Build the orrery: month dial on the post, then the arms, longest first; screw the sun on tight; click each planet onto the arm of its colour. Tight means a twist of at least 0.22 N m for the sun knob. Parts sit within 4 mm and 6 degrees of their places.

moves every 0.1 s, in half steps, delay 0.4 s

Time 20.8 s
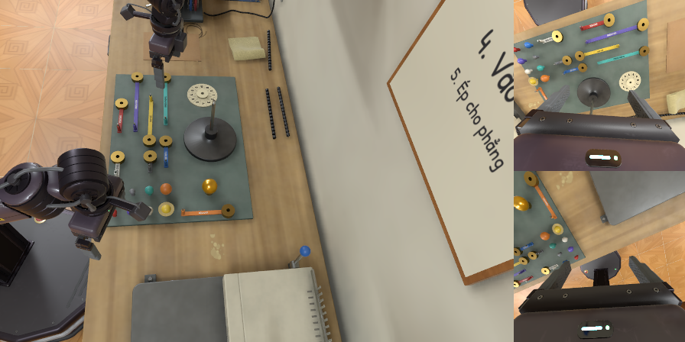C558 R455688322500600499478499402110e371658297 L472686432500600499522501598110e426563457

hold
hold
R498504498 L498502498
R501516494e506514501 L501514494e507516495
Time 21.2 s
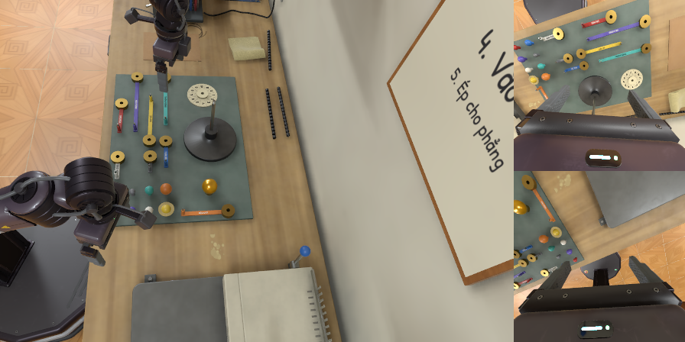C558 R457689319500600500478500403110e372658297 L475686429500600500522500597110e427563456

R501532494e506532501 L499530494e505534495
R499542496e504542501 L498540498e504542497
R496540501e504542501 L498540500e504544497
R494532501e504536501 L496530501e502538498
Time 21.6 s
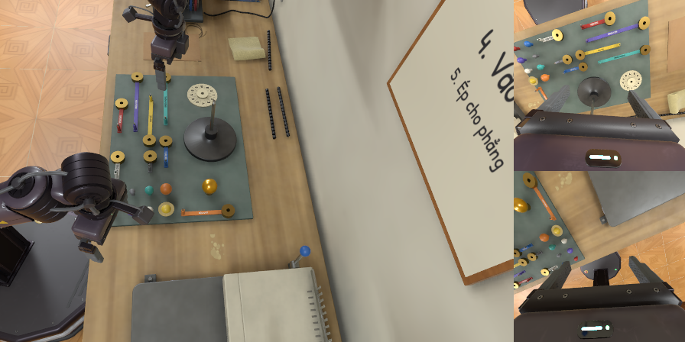C558 R456689320500600500478500403110e372658297 L474687430500600500522500598110e427563456

R496516501e506520501 L496514501e502522498
L496502499
hold
R497500496
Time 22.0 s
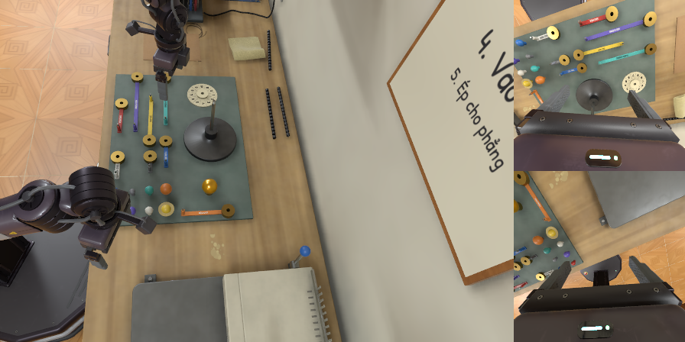C558 R457698320500600500478500403110e372666297 L474696430500600500522500597110e427571456

hold
hold
R510494488499502494500
R551480452495506479500
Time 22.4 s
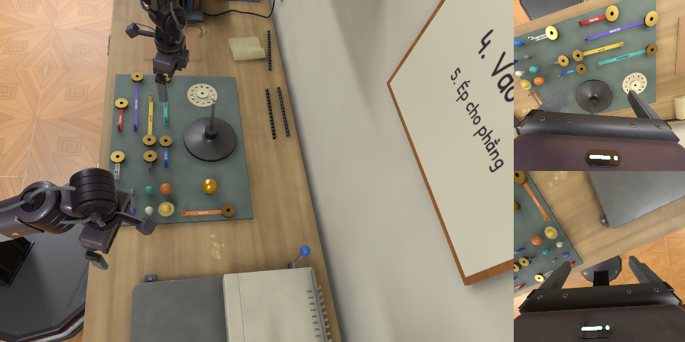C558 R457700320500600500478500403110e372669297 L474697430500600500522500597110e427574456

R604456399490510459500
R636424361485512446500
R632404360483510444500
R593414394487508455500
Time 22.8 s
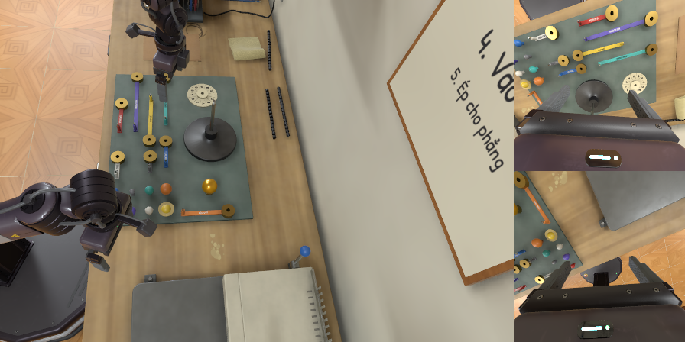C558 R459699318504600499477500403110e372669297 L474697430500600500522500597110e427574456

R541452449492504477500 L496498501
R508482487
hold
R496500501500500498500
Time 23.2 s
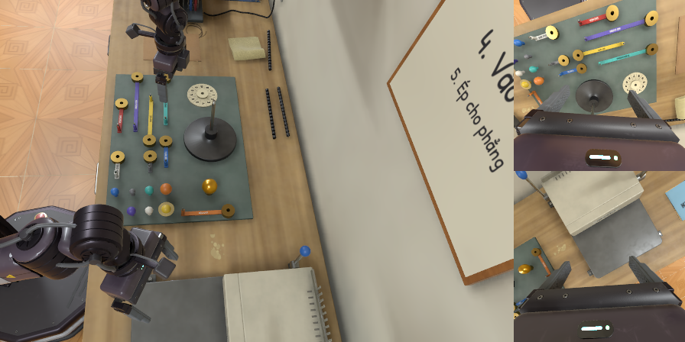C558 R487682290539591487469500405110e381666283 L474697429500600500522500597110e427574456

hold
hold
R497500496 L498496500500502500500
L499492508502506498500
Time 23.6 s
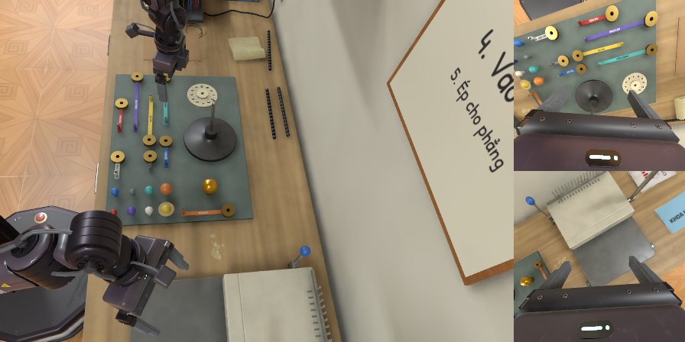C558 R490678287545588484468499405110e383665279 L474697430500600500522500597110e427574456

L502488514501510496500
L503486518501514496500
L503484522503516495500
L506480523505518495500
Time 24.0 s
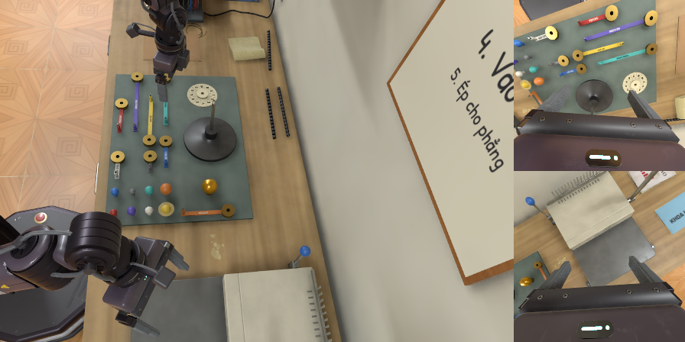C558 R490679286545588484468500405110e382665279 L474697430500600500523500597110e427574456

L506476527505522495500
L505474532505526493500
L505474534505530493500
L504474536505532493500
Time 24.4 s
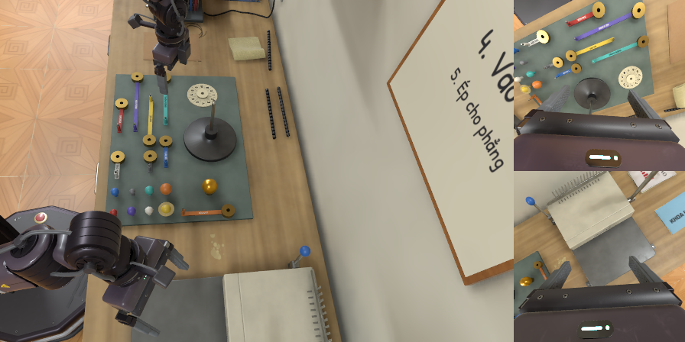C558 R490679287545588484468500405110e382665279 L476694435503600502534497594110e424572458

L502472538507534493500e474492512
L500472536507538493500e472494514
L500474536507540493500e472496514
L497474535509542493500e468498515
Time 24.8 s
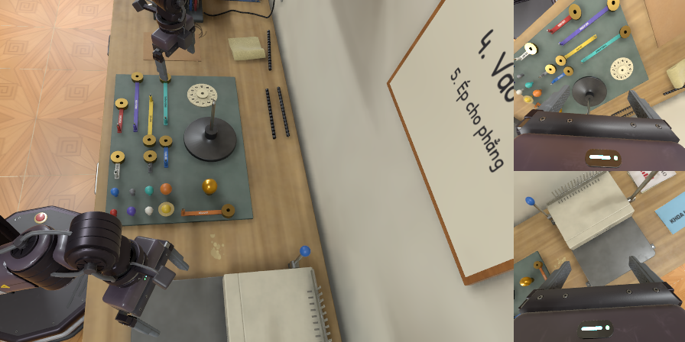C558 R490679287545588484468500405110e382665279 L478689442509600504553492584110e419569460

L495478531509544495500e468502515
L494480527509546495500e470506515
L494482525509548495500e466510517
R498498498 L493486519509550495500e468514517
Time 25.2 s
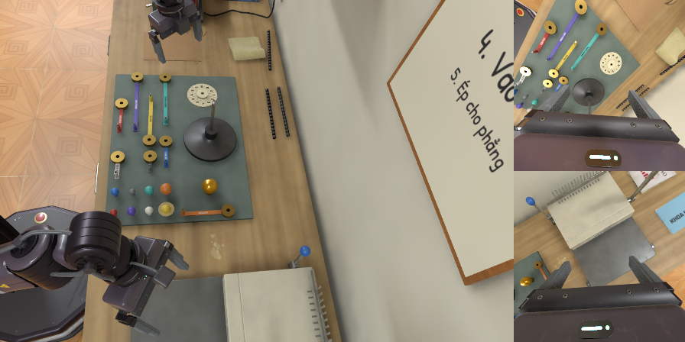C558 R490679287545588484468500405110e382665279 L478683451516599505575485565110e412567464

L492490513509552495500e468516517
L491492507509554495500e467524519
L492494503511556492500e467530519
L495498497511558492500e472530516
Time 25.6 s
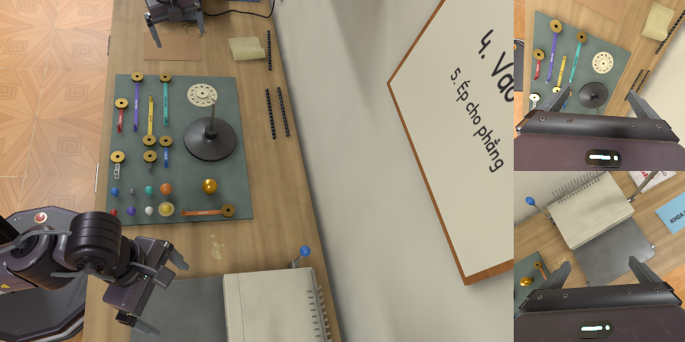C558 R490679287545588484468500405110e382665279 L478679457522597505592478533110e403568467

L498500488511558494500e482530513
L500502484511558492500e482534513
L501502480513558492500e484536513
L504502475513560490500e489534510
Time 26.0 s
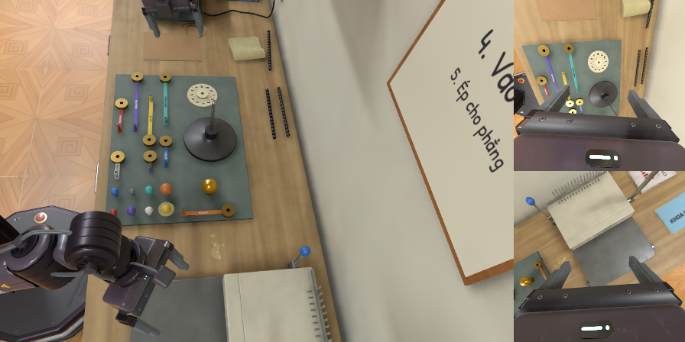C558 R490679287545588484468500405110e382665279 L477678459528596501596472490110e395571471

L506502471513560490500e491536509
L507500467513558490500e491538509
L509500464515556490500e501534506
L509500464514556488500e503530504
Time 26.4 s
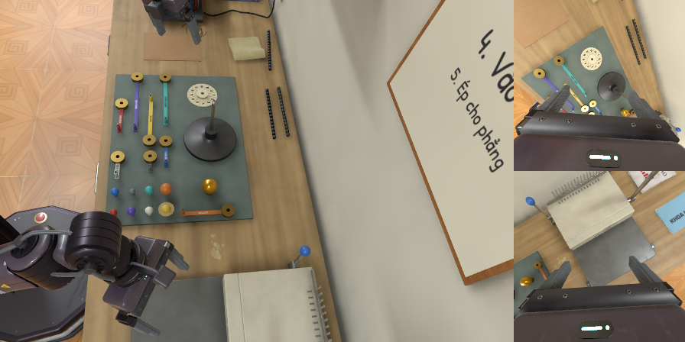C558 R490679287545588484468500405110e382665279 L478679455533594496580470447110e390578474

L510498462514554488500e503528504
L513494464514552488500e507528503
L511494464514550488500e510522500
L511494464514546488500e507520503
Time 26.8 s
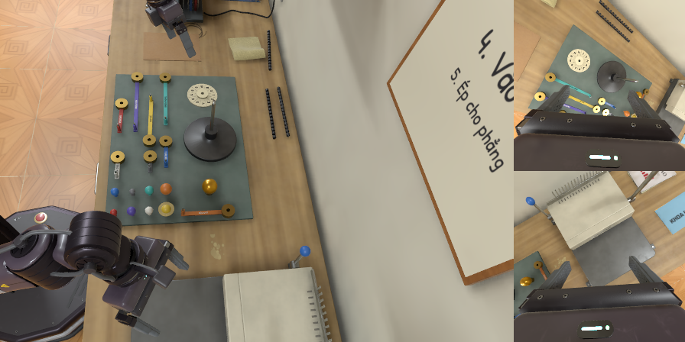C558 R490679287545588484468500405110e382665279 L480680448537592490546472416110e388584476

L509494468514542488500e510520500
L512490470512540488500e512516500
L508494470513536490500e510518502
L508492474511532490500
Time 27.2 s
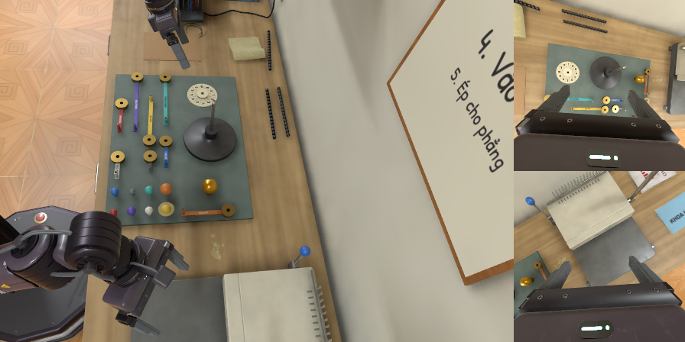C558 R490679287545588484468500405110e382665279 L483679440541590484507480402110e388590476

L507492479509528491500
L503494481509522493500
L503492483507518493500
L502494488505514495500e508510501
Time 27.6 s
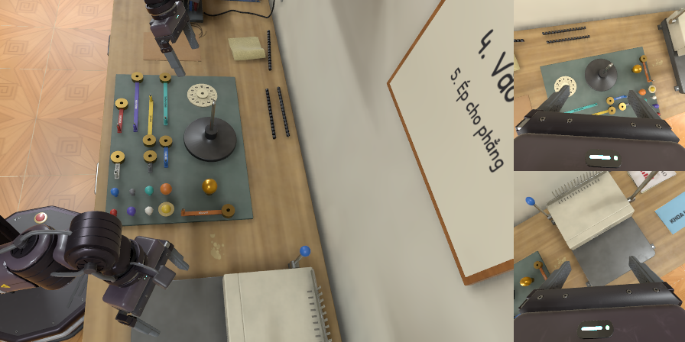C558 R490679287545588484468500405110e382665279 L486678434543588481476491403110e390593476

L501496492504510497500e506510501
L499496494502506498500e506504501
Le506500499
hold
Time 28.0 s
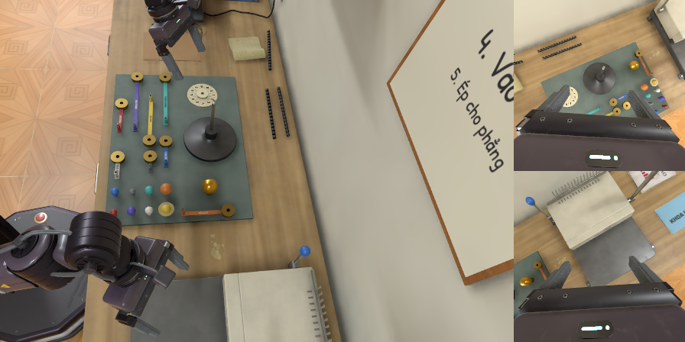C558 R490679287545588484468500405110e382665279 L487677430545587479460498408110e391594476

hold
hold
hold
hold
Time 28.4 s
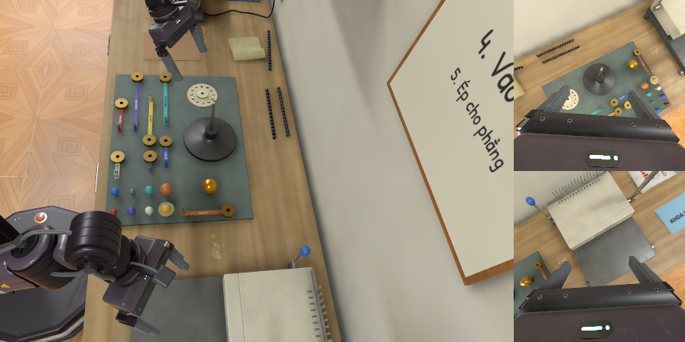C558 R490679287545588484468500405110e382665279 L488677429545587478457500410110e391595476

L495496497
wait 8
L500520514502500500493
L505544532502500500482
L507566547
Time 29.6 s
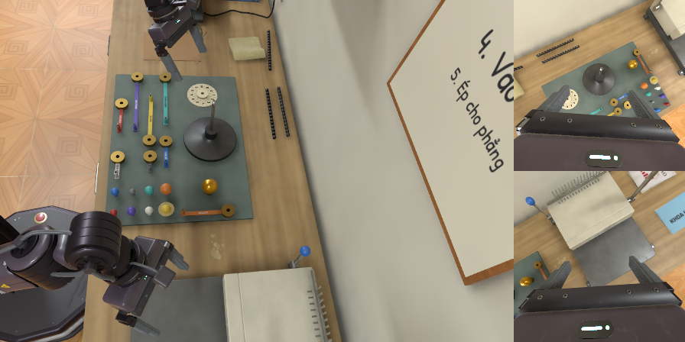C558 R490679287545588484468500405110e382665279 L487676429545587478457499410110e391595476

L511578557500500498470
L512584561
L509584559500500500485
L509582559
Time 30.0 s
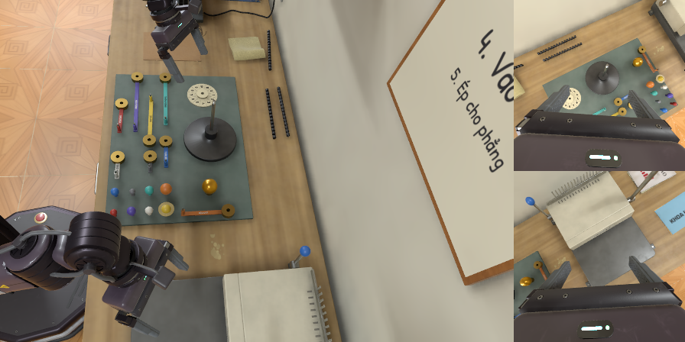C558 R490679286545588484468500405110e382665279 L489683434545587479457500410105e392595476

L511582559502500498490
L509582559
L509580555500498500495
L507570543e551538476
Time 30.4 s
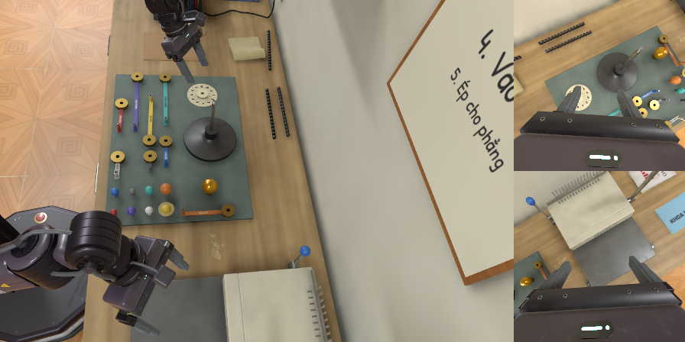C558 R490679287545588484468500405110e382665279 L492702447545587478457500410068e398598475

L505560530
L504540516502500498500
L497526505
L496510501
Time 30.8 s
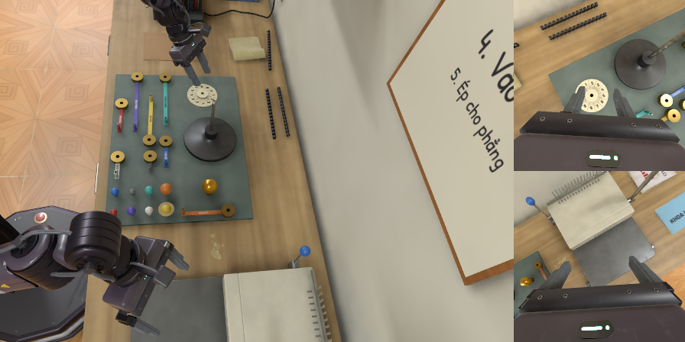C558 R490679287545588484468500405110e382665279 L494721460545587478457500410053e408605471

hold
hold
hold
hold
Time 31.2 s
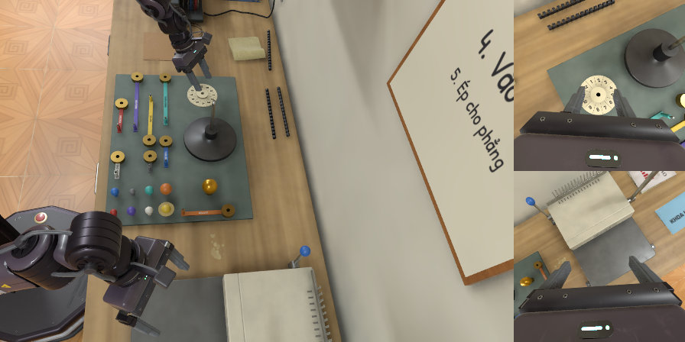C558 R490679287545588484468500405110e382665279 L495730464545587479457500410053e414610467

hold
hold
L500496498
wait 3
L498518498
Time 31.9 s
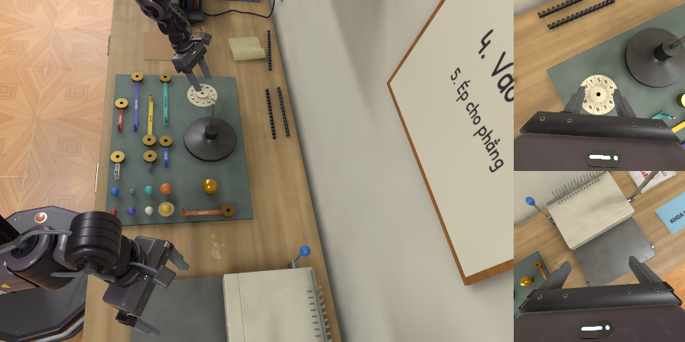C558 R490679287545588484468500405110e382665279 L495730464545587479457501410053e414611467

L500538498
L498544498
L498536500500500500500
L498526498
L498516498
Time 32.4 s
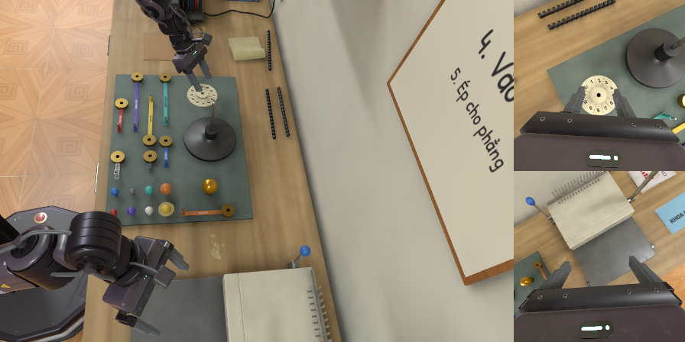C558 R490679287545588484468500405110e382665279 L495731464545587479457501410053e415612466

hold
hold
hold
L498498498500500500471
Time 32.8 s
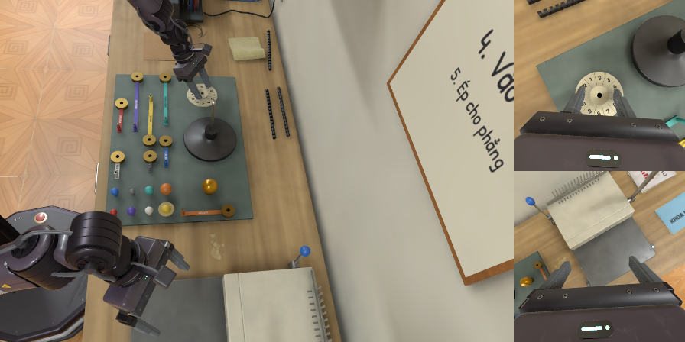C558 R490679287545588484468500405110e382665279 L496740463545587478457500410053e418619462

hold
hold
hold
hold
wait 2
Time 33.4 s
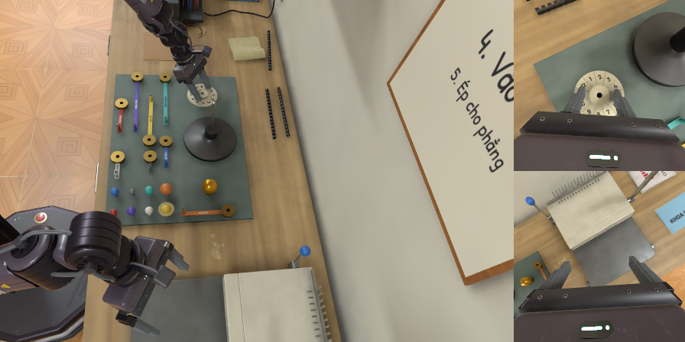C558 R490679287545588484468500405110e382665279 L496741464545587478457500410053e419620462

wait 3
L499470494
L500440488
L502420475
L505410457500502500500
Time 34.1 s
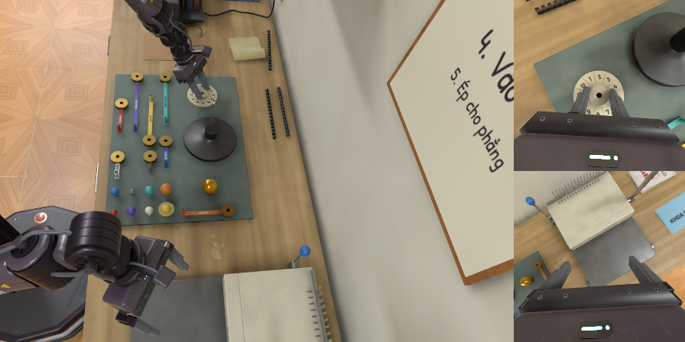C558 R490679287545588484468500405110e382665279 L496741464545587478457500410037e419620462

L508408446
L509410442
L511412442500502500500
L511412442500504500500
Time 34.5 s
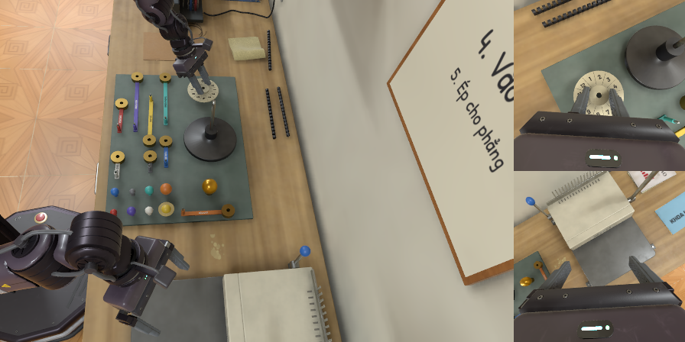C558 R490679287545588484468500405110e382665279 L496731461545587479457500410037e415612466

L509412442
L511414438498502500500
L511428429
L514448421500504500500
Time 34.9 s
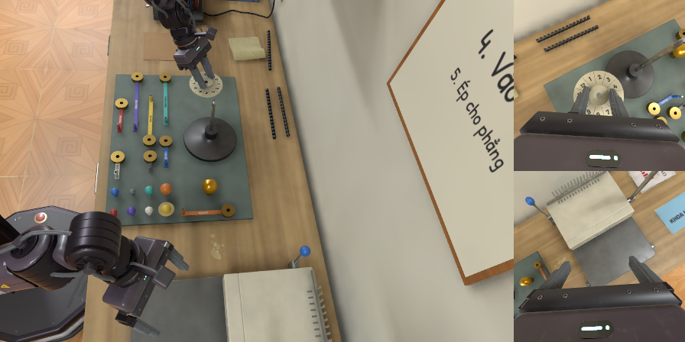C558 R490679286545588484468500405110e382665279 L499711449545587479456501410037e408603471

L514474423
L512494433500502500500
L509504452500502500500e536502484
L504506471
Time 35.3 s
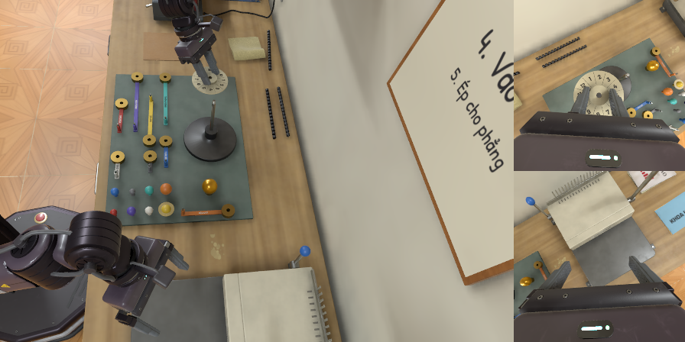C558 R490679287545588484468500405110e382665279 L501693435545586477454500411037e405600472

hold
L493500497
hold
hold
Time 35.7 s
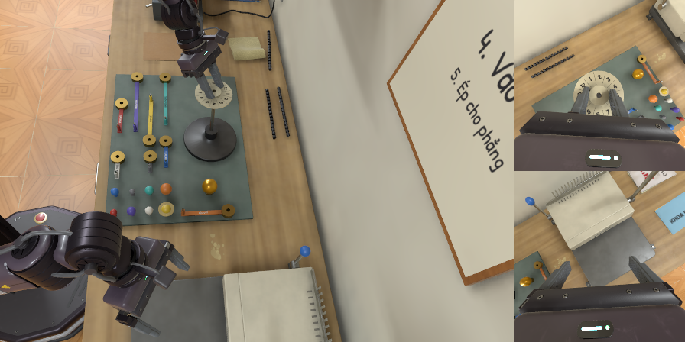C558 R490679286545588484468500405110e382665279 L504691421544587477452500412037e412601470

L500510498
L499522496
L497522496
L498516498
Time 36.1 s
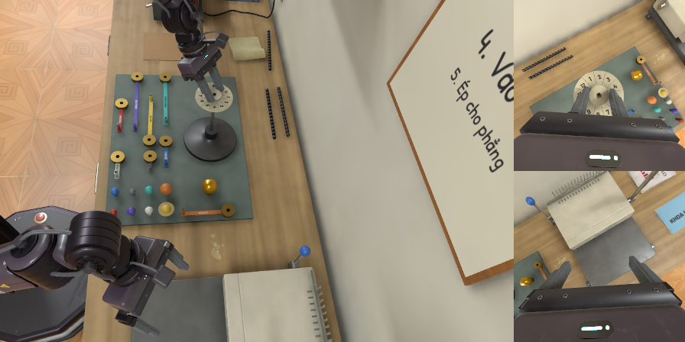C558 R490679287545588484468500405110e382665279 L504691419544587476452500412037e413601469

L496508501
hold
hold
hold
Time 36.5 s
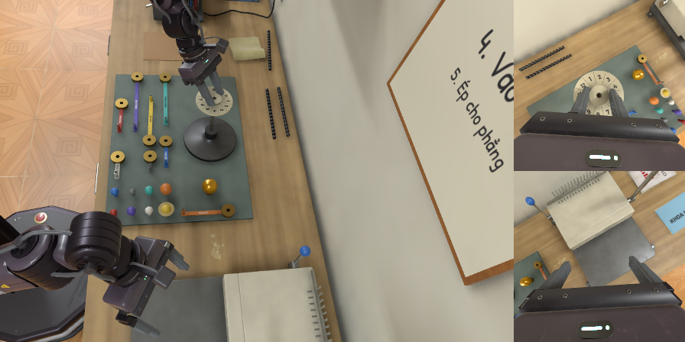C558 R490679287545588484468500405110e382665279 L505695419544587476452500412037e414602468

L498524498
L498552498
L498568500
L498574498
